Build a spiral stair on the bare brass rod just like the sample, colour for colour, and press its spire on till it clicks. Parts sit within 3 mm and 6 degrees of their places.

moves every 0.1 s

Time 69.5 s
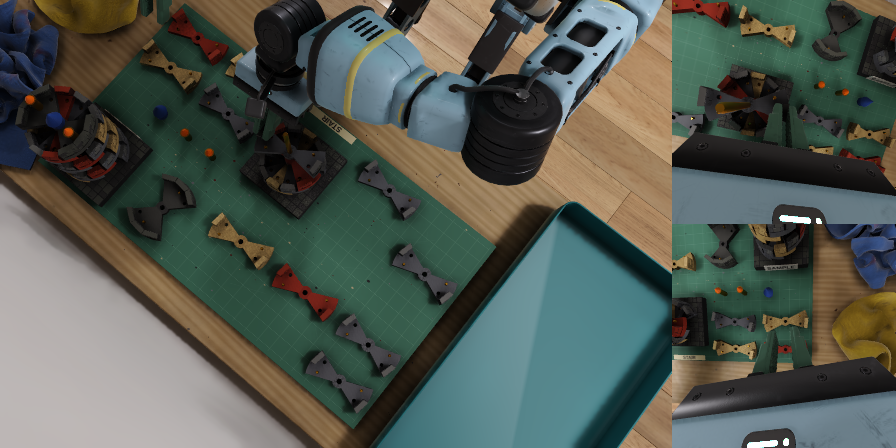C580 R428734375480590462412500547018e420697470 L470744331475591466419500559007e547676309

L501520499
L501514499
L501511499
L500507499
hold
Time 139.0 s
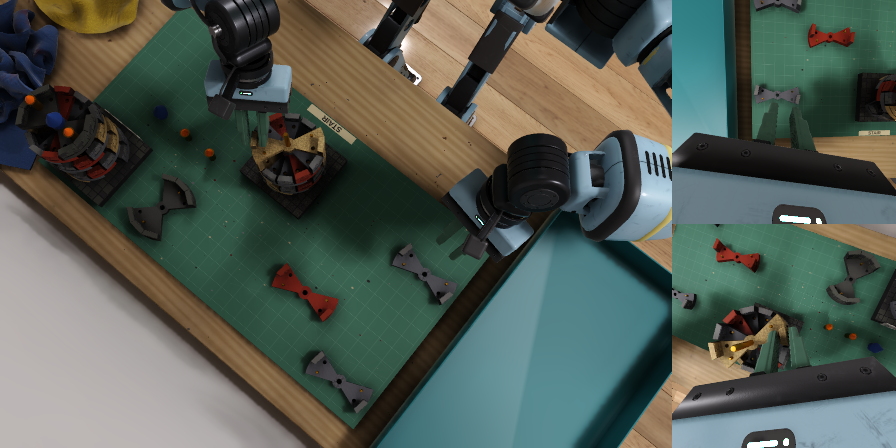C580 R467735325496590457400500509018e428686413 L539734284467591474437500578018e633695293

hold
hold
hold
hold
R500490502 L493503494
R498481506500501500500 L486507488
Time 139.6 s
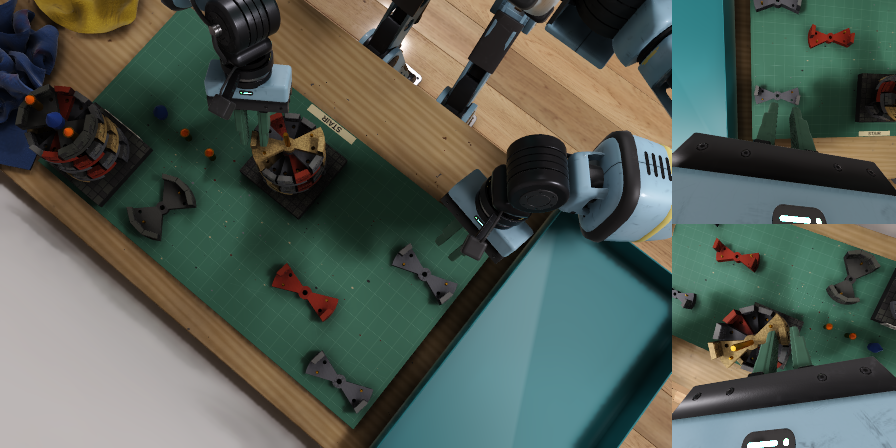C580 R468734325496590457400500509018e428685413 L538734283467591474437500578018e632695293

R487483519500504500500 L477512481500499500500
R475491533500507500500e487495536 L469515475
R467498541500509500500e486497544 L464516471
R466502543501510500500 L463517470499499500500
R466505542501509500500 L465518470
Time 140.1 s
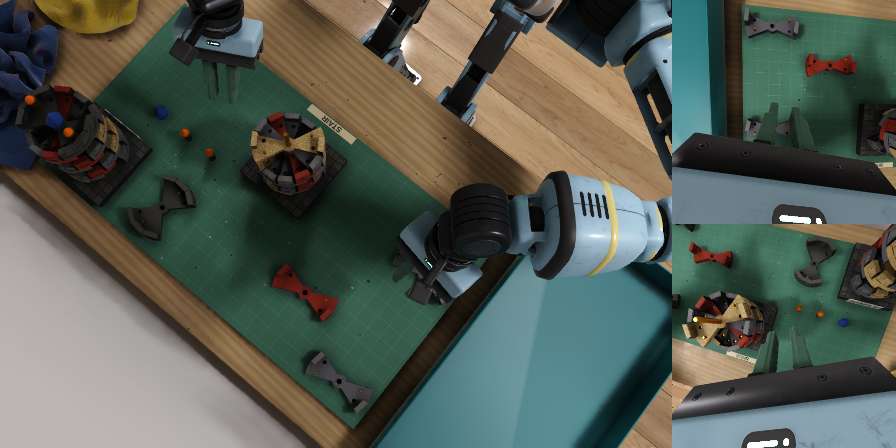C580 R455729342490590458403500522018e422684432 L521742269468591473436500577018e616696287

R466506541501509500500 L465518470e462504493
R466506542501510500500 L464517470500499501500e462503495
R465506542501510500500 L463516470499498501500
R466506542501510500500 L464516470
R468506540500509500500 L466516472
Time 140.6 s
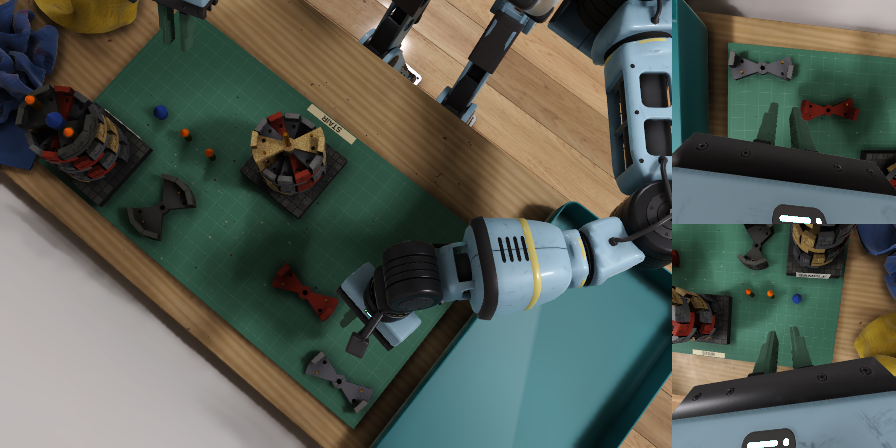C580 R436732365483591461408500539018e419691458 L502752253468591473434500575018e595699285

R474505532500507500500e505509537 L474513478
R482504522501505500500 L482508485500499500500
R491501511501503500500 L491503492
L498501497
L500500499499500501500
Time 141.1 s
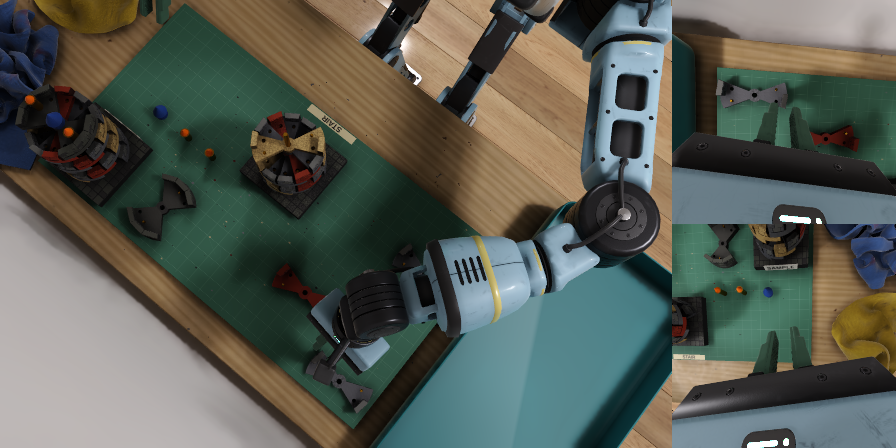C580 R428734375480591463412500547018e421694470 L494756247469591473434500575018e584702286

hold
hold
hold
L498505498
L496511497
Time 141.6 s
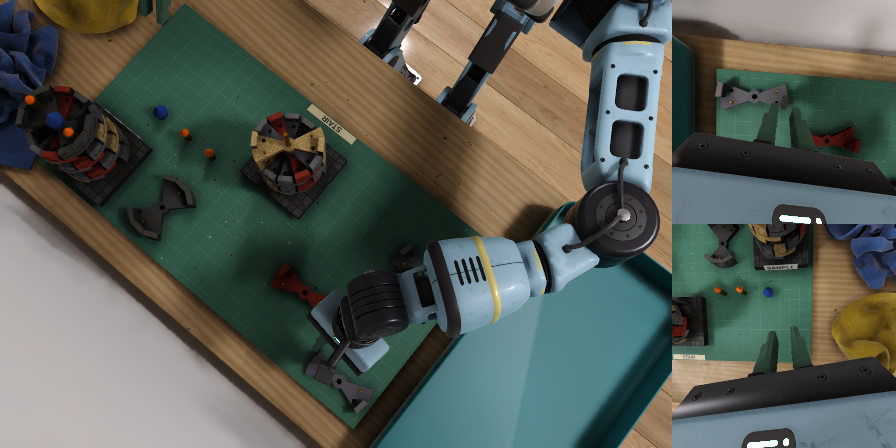C580 R428734375480591463412500547018e421694470 L493757246468591472434500575018e584702286

L494516496
L494518496
L495516496
L496512497
L498507498
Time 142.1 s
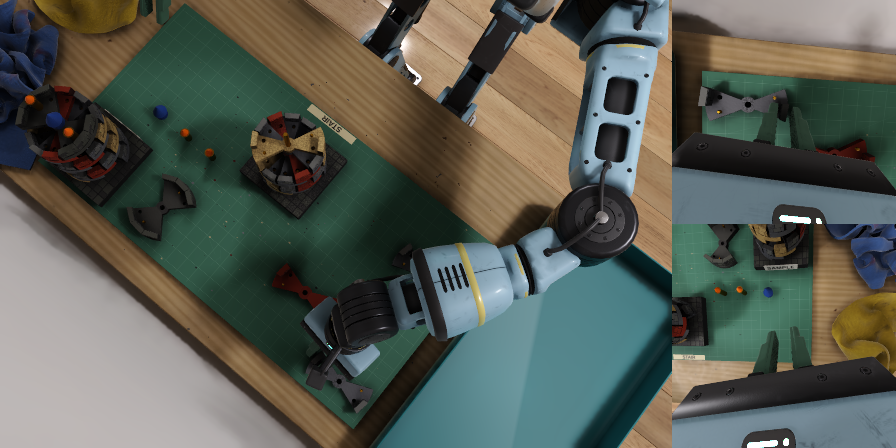C580 R428734375480591463412500547018e421694470 L490765244468591472434500575018e580707286

hold
hold
L500500500500500500482
hold
hold
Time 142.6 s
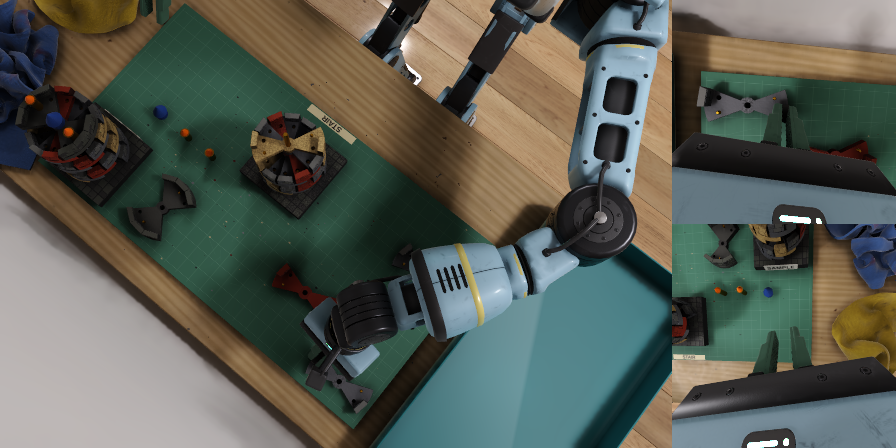C580 R428734375480591463412500547018e421694470 L490765244468591472434500575007e580707286

hold
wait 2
L500490501
L500479503500502500500
L500471510500508500500
L499469517500514500500
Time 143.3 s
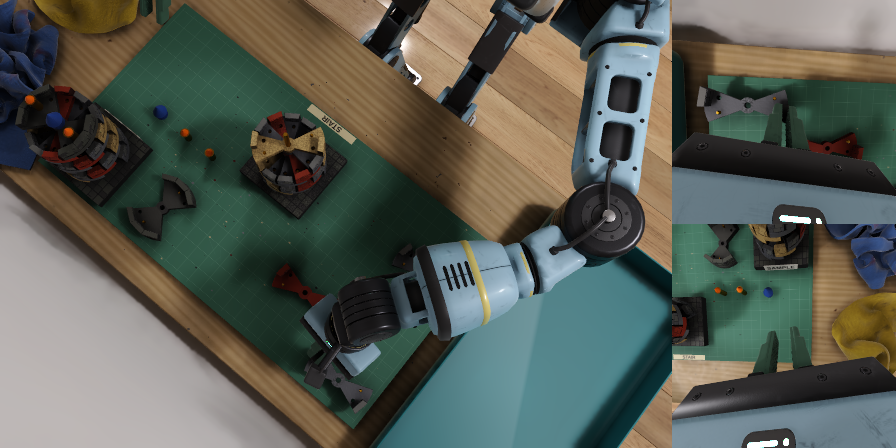C580 R428734375480591463412500547018e421694470 L490758246466591474438499578007e581704286

L500472520500517499500e509484499
L500476522500518500500e511488499
L500478522500518500500
L500479523500518500500
L499480524500519500500
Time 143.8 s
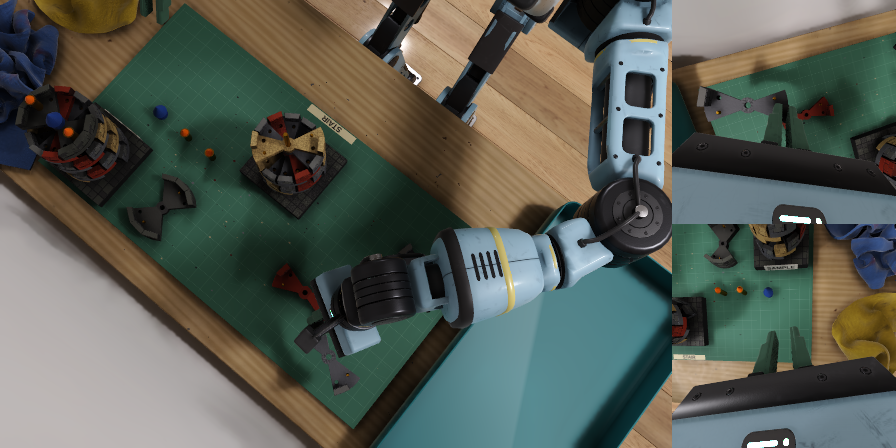C580 R428734375480591463412500547018e421694470 L490744258460590486467500594007e587698286

L500482525500519500500
L500483525500518500500
L500484526500518500500
L500486528500518500500
L501488529501518499500
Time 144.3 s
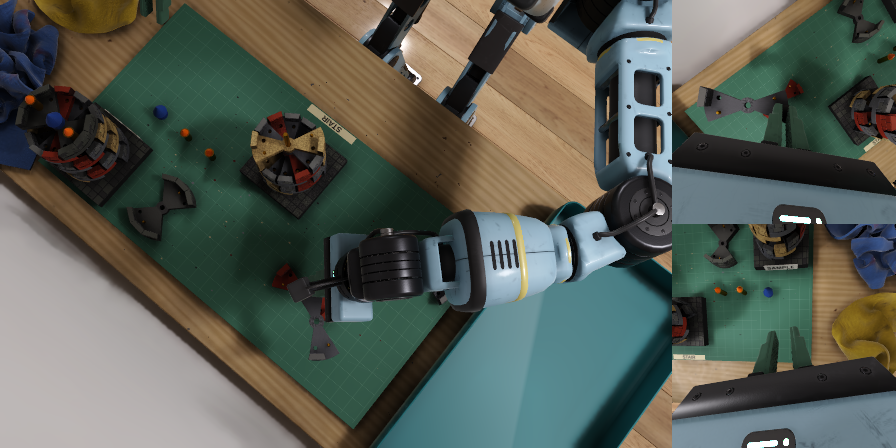C580 R428734375480591463412500547018e421694470 L490735272457590500502500600007e589696286

L501489529501518499500
L501489530500518500500
L501490531500518500500
L501490530500519500500
L501490530500519500500e495496501
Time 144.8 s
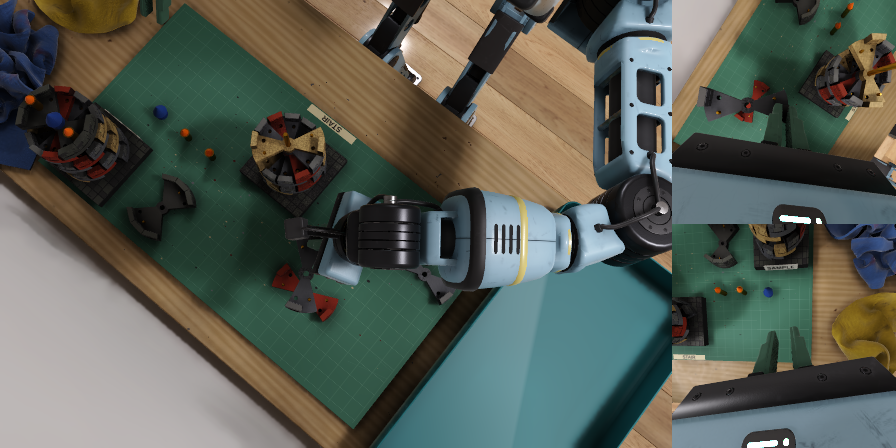C580 R428734375480591463412500547018e421694470 L491729288460591515536500593007e588695286

L501490531500518500500e496494502
L502490531500518500500
L503491530500518499500
L502488530500518500500
L501490530501518500500
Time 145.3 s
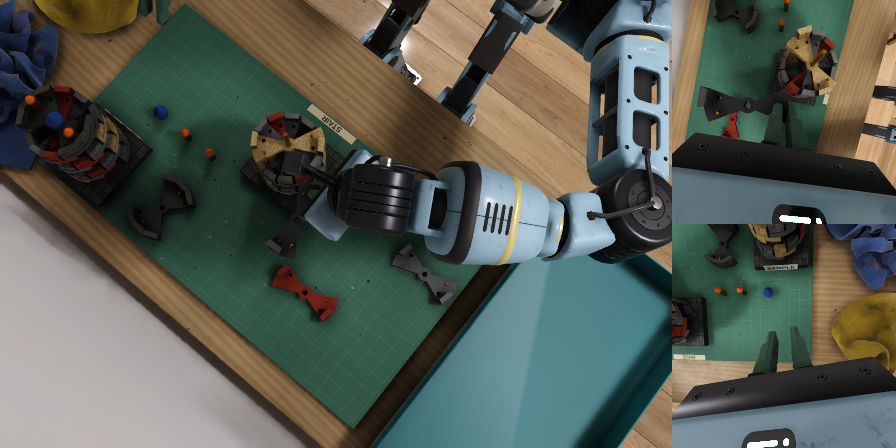C580 R428734375480591463412500547018e421694469 L492724305468591527565500576007e585693287

L502490530501518500500
L502491529500518500500
L502491529500518500500
L502490528500518500500
L502492522500514500500
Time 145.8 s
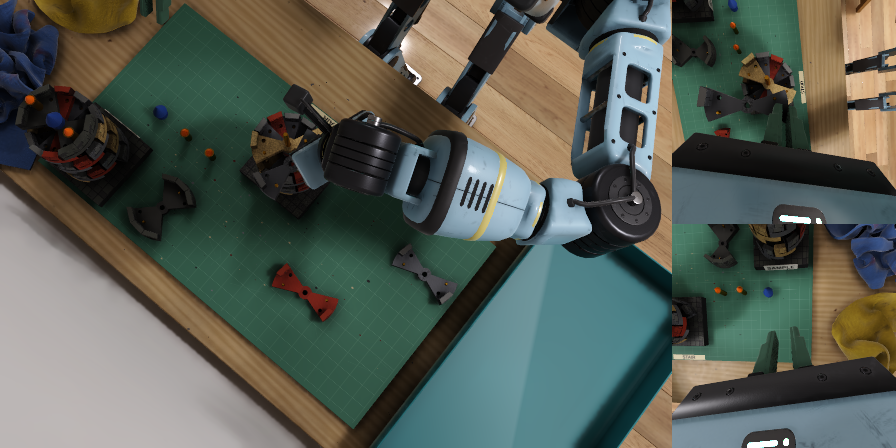C580 R428734375480591463412500547018e421694469 L493719319478590536585500552007e578692288

L502495515500509500500
L501497507500505500500
L500499502
hold
hold
L500500500
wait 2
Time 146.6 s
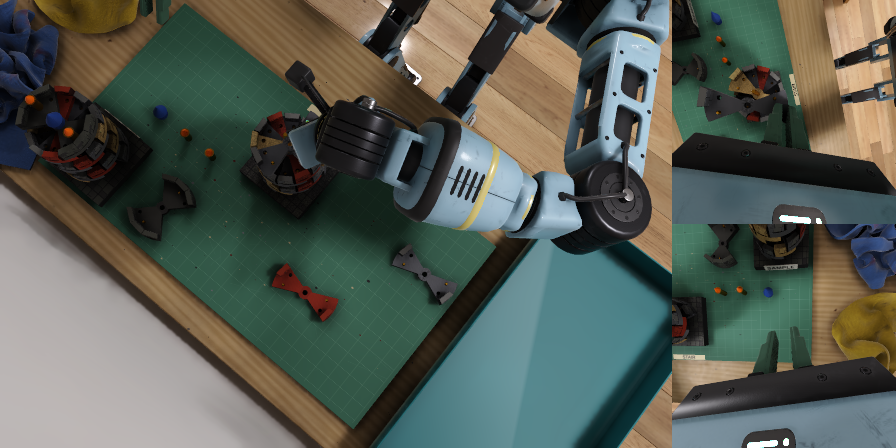C580 R428734375480591463412500547018e421694469 L494717325482591539591500542007e576691289

hold
hold
L496501508
L493502516500501499500e490494504
L494504513e492496503
L497505506
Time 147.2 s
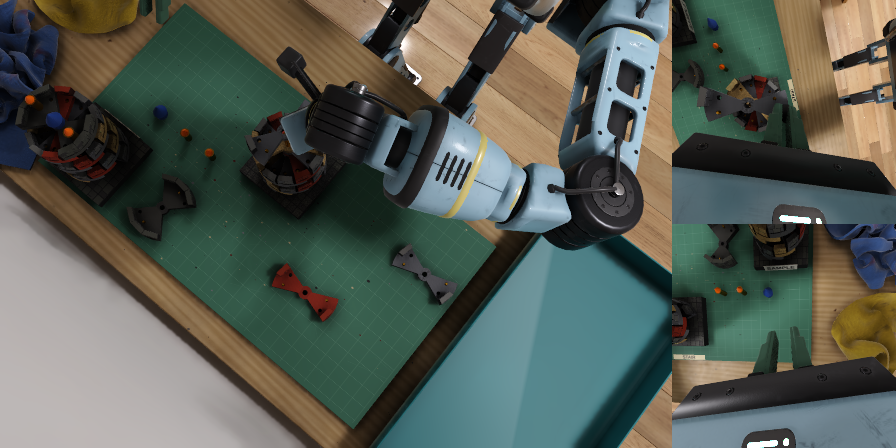C580 R428734375480591463412500547018e421694470 L492718329484591539591499541007e573690290

L500509501
L501510500
L500507500
L500503500
hold
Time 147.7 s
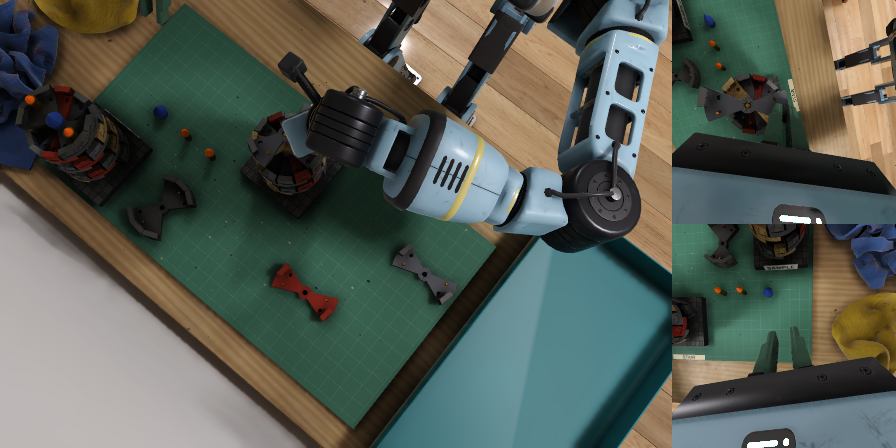C580 R428734375480591463412500547018e421694470 L492722329484591539591499541007e573692290

hold
L500510500
L500519500
L500520500
L500516500
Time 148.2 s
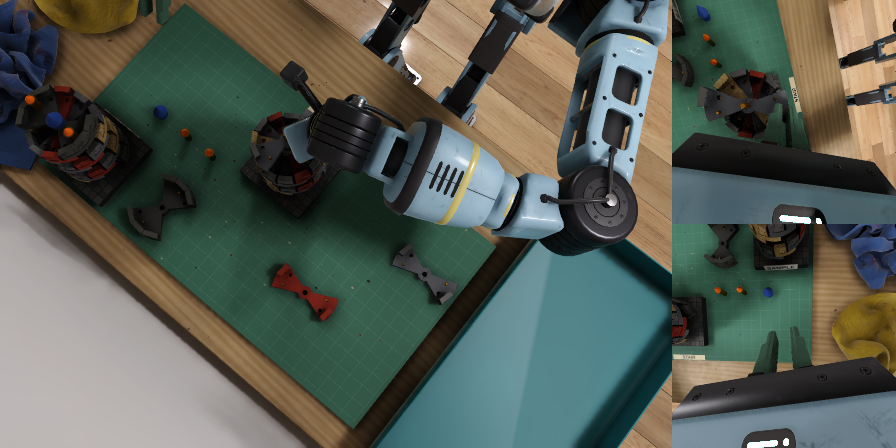C580 R428734375480591463412500547018e421694470 L492729329484591539591499541007e573695289

L500513500
L500510500
L500506500
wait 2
L500500500500500500500
hold
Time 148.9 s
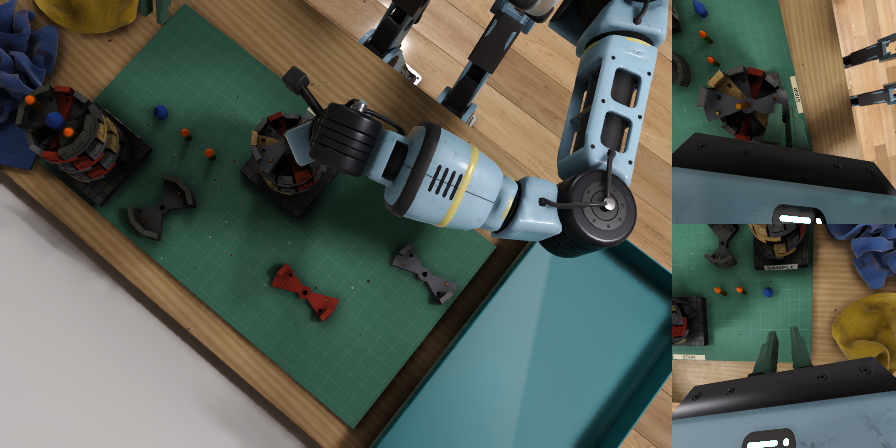C580 R428734375480591463412500547018e421694470 L492732330483591539591500541007e574698288

hold
hold
L500500500500500500511
hold
hold
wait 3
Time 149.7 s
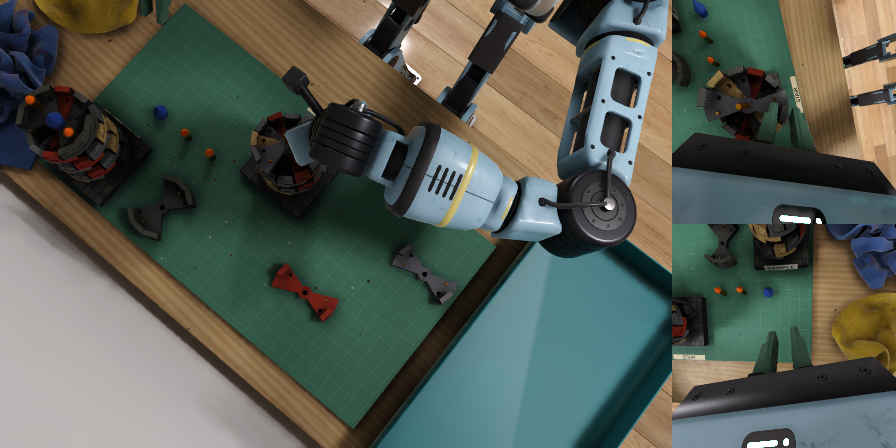C580 R428734375480591463412500547018e421694470 L492732330483591539591500541018e574698288

L501492498500500499500
L502484495499499499500
L508484489499493500500
L515490482500487500500
L519496479501484500500
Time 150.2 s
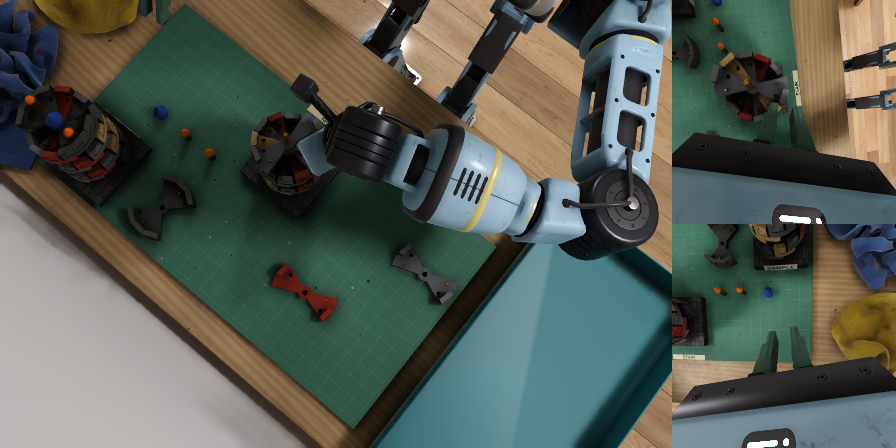C580 R428734375480591463412500547018e421694470 L496726324479591536585499552018e579695287

L519499479501482500500
L518502479500482500500
L518503479500482500500
L518505479500482500500e532501498
L518508479500482500500e531500500
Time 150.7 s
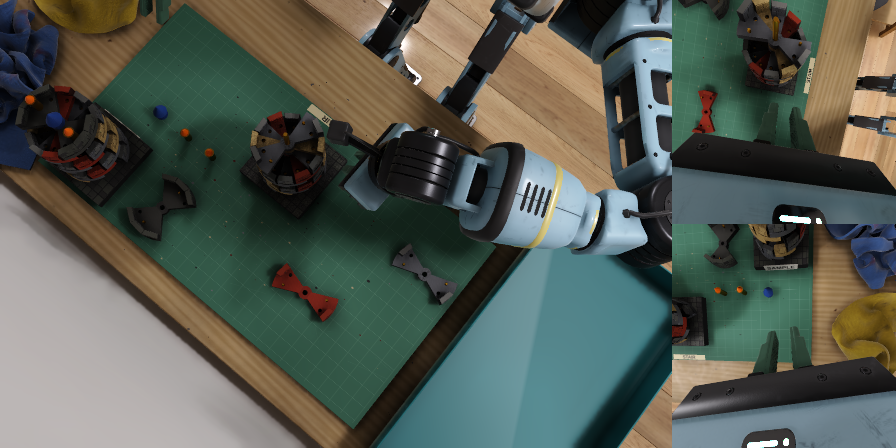C580 R428734375480591463412500547018e421694470 L506728312467591527562500578018e596695285

L518510480500482500500
L518512481500482500500
L517512481500483500500
L517514480500483500500
L518514480500482500500
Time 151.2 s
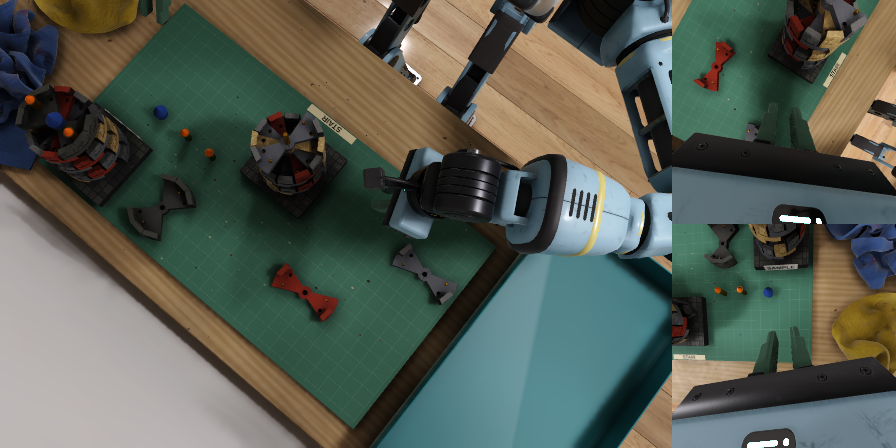C580 R428734375480591463412500547018e421694470 L516735301460591514533500594018e612698286

L518513481500482500500
L518513481500482500500
L517513480500482500500
L518513480500482500500
L518513480500483500500e520501506
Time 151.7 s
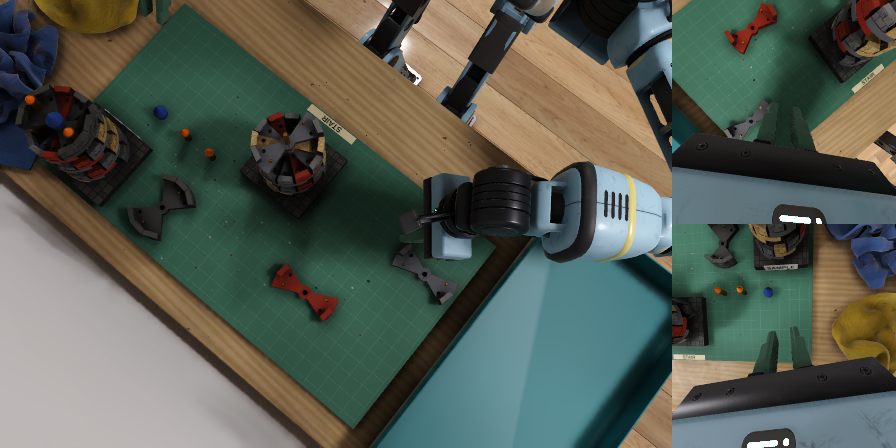C580 R428734375480591463412500547018e421694470 L524741292458591501503500600018e624701289

L518513480500482500500
L519513480500482500500
L519513481500482500500
L519513481500482500500
L519513480500482500500
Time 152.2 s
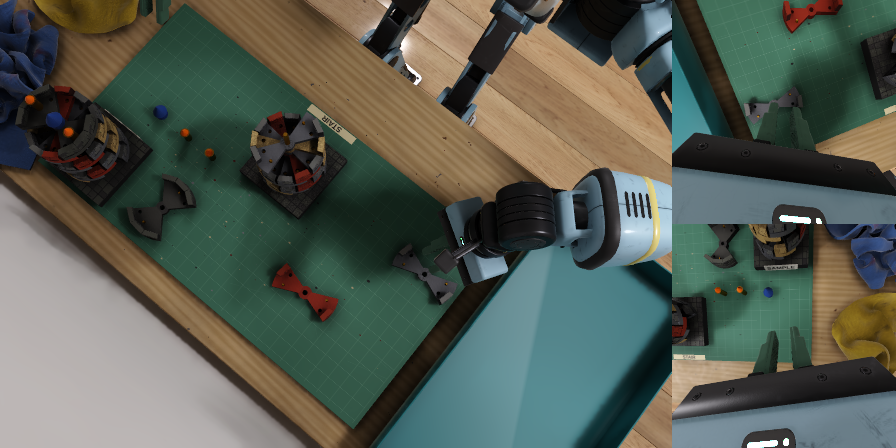C580 R428734375480591463412500547018e421694470 L536749280460590486466500594018e634703293

L519513480500482499500
L519514481500482499500
L517513482500484500500
L514510485500487500500
L510507490500491500500
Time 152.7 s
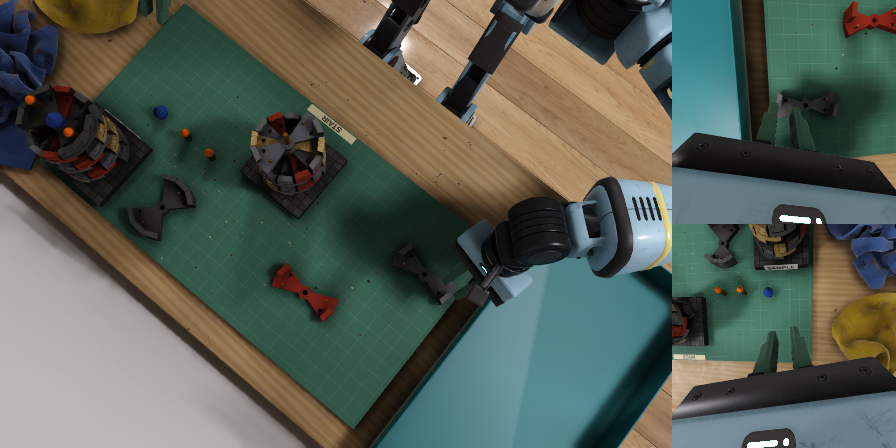C580 R428734375480591463412500547018e421694470 L544755271466591476442500581018e639706296

L505503495500495500500
hold
L500500500
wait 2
L498506499
L496512497
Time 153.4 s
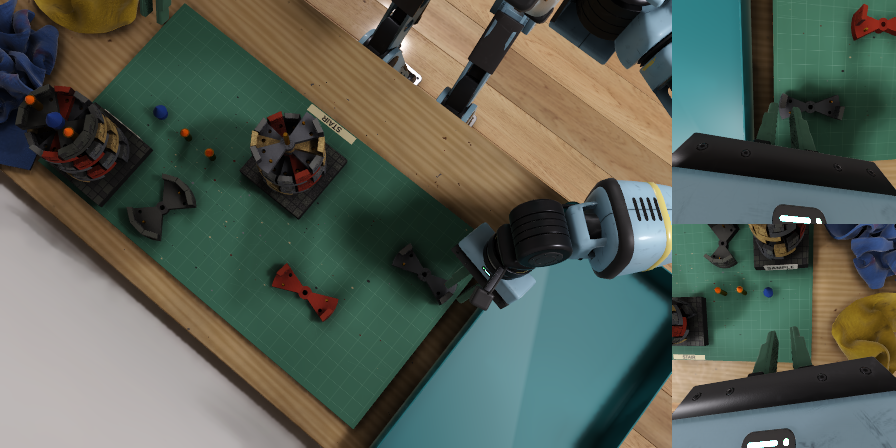C580 R428734375480591463412500547018e421694469 L545757270467591474438500578018e640706296

L494516496500499500500e492500496
L494518495
L495515496
L497513497
L498506498
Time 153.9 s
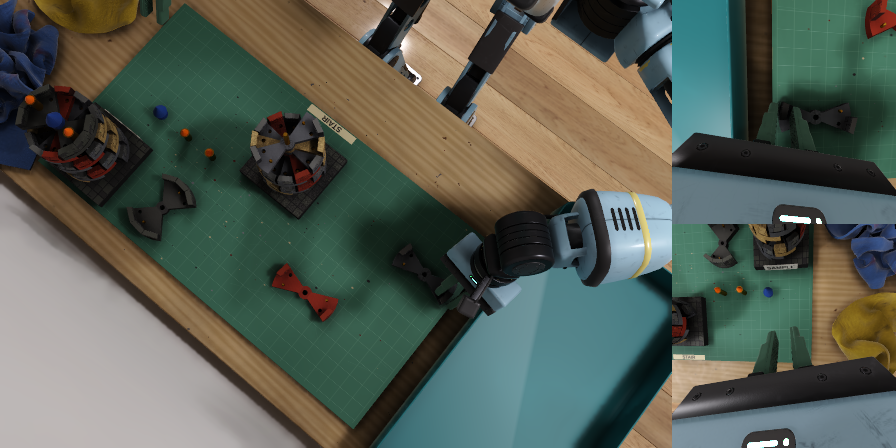C580 R428734375480591463412500547018e421694470 L542765268467591474437499578018e636708294

L499502499
hold
L500500500500500500482
hold
hold
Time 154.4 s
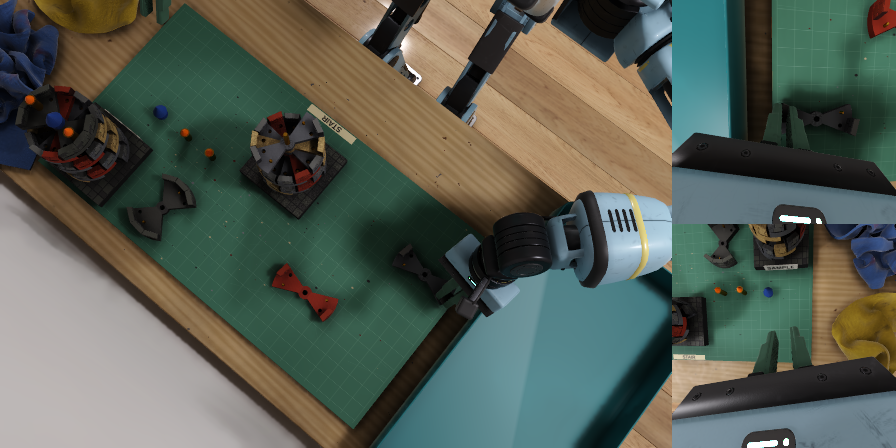C580 R428734375480591463412500547018e421694470 L542765268467591474437500578008e636708294

hold
hold
hold
L499490501
L496479503500502500500
L487471508499508500500
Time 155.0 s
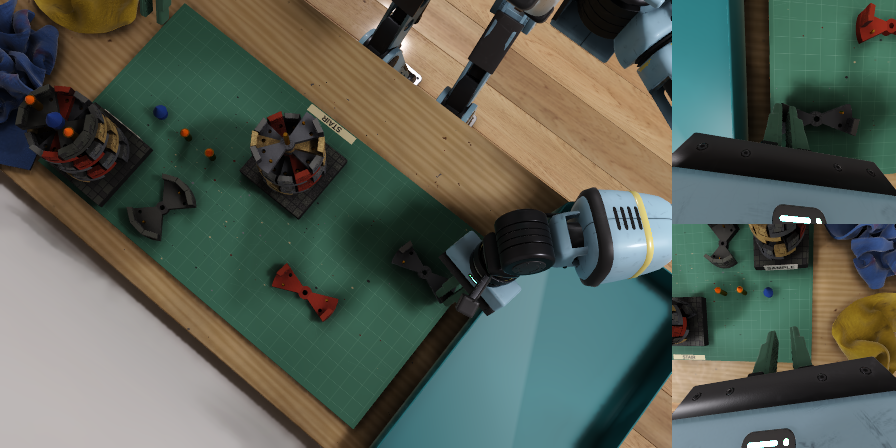C580 R428734375480591463412500547018e421694470 L541759268466591475439500580007e636707294

L477468515500513500500
L471469518500516500500
L469472519500518500500
L469475520500518500500e476487491
L469475520500518500500
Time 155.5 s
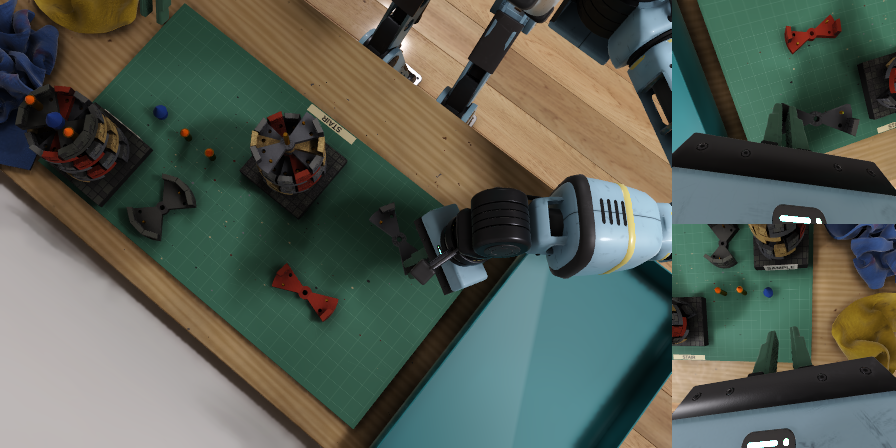C580 R428734375480591463412500547018e421694470 L525744279460591486467500595007e625702289

L469474520500519500500
L470475520501518500500
L469475520500518500500
L469474520500518501500
L470475521500518501500
